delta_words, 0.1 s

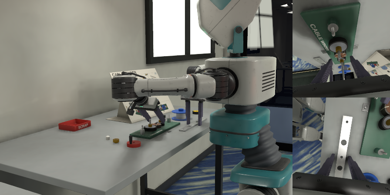R 238 382 1605, 0 100 0, -86 0 51, 52. L 40 340 1508, 38 68 63, -86 0 52, 68. Base. Camera 394, 0 15 99, 100 2 0

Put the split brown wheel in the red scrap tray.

R right 0 tipaway 0 open 1 L right 0 tipaway 0 B500500500
